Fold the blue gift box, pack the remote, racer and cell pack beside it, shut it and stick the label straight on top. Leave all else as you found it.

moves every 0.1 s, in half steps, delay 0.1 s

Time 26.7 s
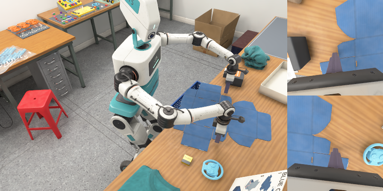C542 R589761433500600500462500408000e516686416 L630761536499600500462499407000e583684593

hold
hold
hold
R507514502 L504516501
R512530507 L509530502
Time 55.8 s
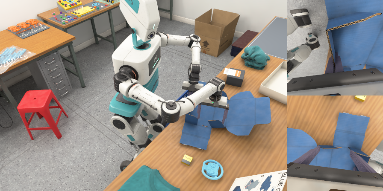C542 R584746462503600499406503534128e521682420 L561764503486590459594499466003e579695605

R460500513
R460504513502500508471
R468508511
R474512509502500508461
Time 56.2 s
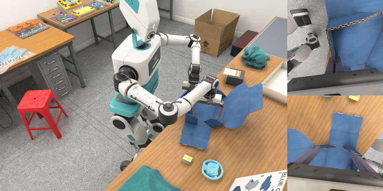C542 R577744464504600499406504534124e518681417 L561764503486590459594499466003e579695605

R477518508
R481520505502500508492
R481524505
R483524505
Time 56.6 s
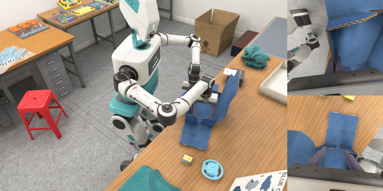C542 R573744466503600499406503534078e517682415 L561764503486590459594499466003e579695605

R487526506
R492526508
R497526513
R499526519 L504518501
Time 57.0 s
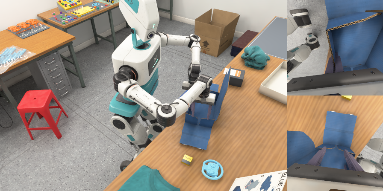C542 R571745467503600499406503534076e516682415 L561764503486590459594498466003e579695605

R500526515 L504508501
L504498501504498501522
R496526501 L504496501
hold
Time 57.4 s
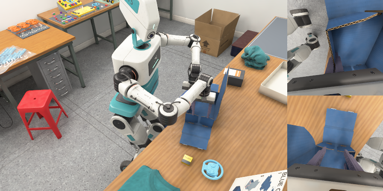C542 R571746470502600499406502534076e518683417 L561764503486590459594499465003e579695604

L504498499
hold
hold
hold
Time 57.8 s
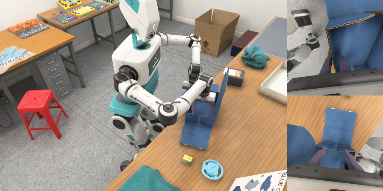C542 R571746470502600499406502534076e518683417 L561763503487591460594499466025e579695604

hold
hold
L503504497
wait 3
L502456499
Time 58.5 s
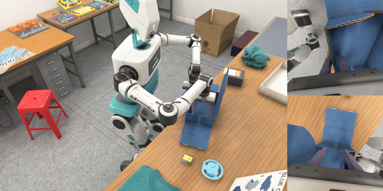C542 R571746470502600499406502534076e518683417 L561763503487591460594499467025e579695604

L502412499
L502400501
L507410510502496501540
L529438538509490502540e498454523
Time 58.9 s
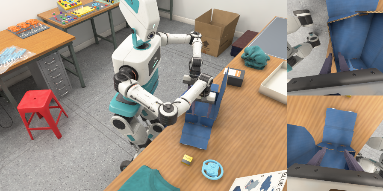C542 R571746470502600499406502534076e518683417 L561748503487591460594499467025e580688604

L548468568516484500540
L559484583518478499540
L562488589520476498540
L563490590520478498529
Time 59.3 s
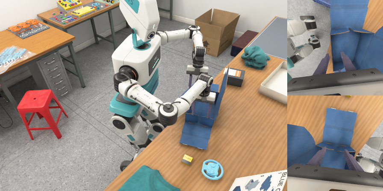C542 R571746470502600499406502534076e518683417 L570738516492594468598501478060e578680612

L562492589518480499500
L560498589518480499500
L560500589516482500500
L560504589514486498500
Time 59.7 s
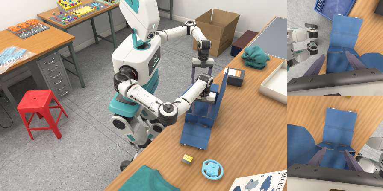C542 R571746470502600499406502534076e518683417 L582736533496598478600502493089e573677623

L560508589514486498500e473492539
L560512589514486498500e476492534
L560510589512488499500
L558510590512488499500
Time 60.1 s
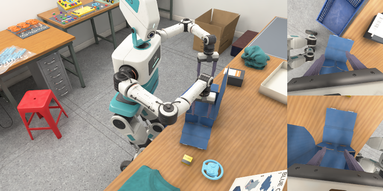C542 R571746470502600499406502534076e518682417 L596737556500599489600501506089e567676632

L558510588512488499500
L554516582512488499500
L548528570510488499500
L530554541
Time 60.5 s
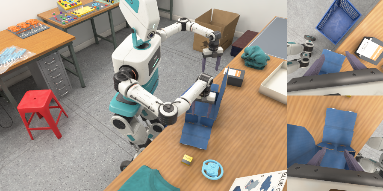C542 R571746470502600499406502534076e518682417 L608740575501600497599500515089e563676637

L514578513504498499500
L503588495
L499582490
L499558490
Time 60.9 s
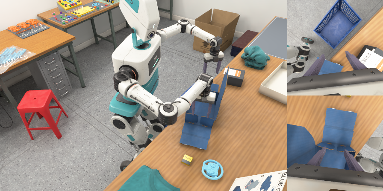C542 R571746470502600499406502534076e518682417 L612755580500600501598499518089e563680636

L500532494
L501512498
hold
hold
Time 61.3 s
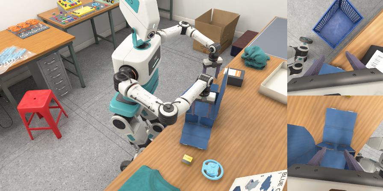C542 R571746470502600499406502534076e518682417 L612763579501600501598499518089e564683635

L507506494493500490500
L511512489484502482500
L511512489481504478500
L513510488481504478500
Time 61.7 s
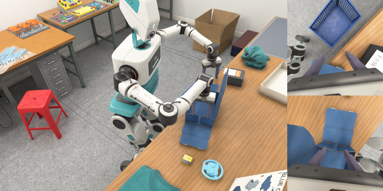C542 R571746470502600499406502534076e518682417 L612764578506600497598494518089e560683638

L511508487484502482500
L506508486487502485500
L501506483492502492500
L497502482
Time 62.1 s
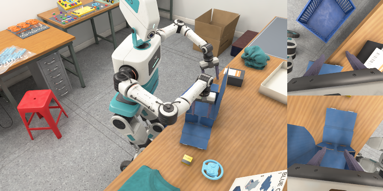C542 R571746470501600499406502534076e518682417 L614765576521596484597482517089e554683644

L498494486497500505500
L498484486495500512500
L496478485490500517500
L495474481486500518500
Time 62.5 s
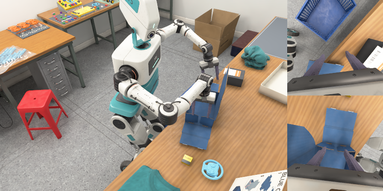C542 R571746470501600499406502534076e518682417 L614764574520596480597484517089e555683644

L492468471482500517500
L487464460480498516500
L476470436480496516500e514494490
L466480414481492514500
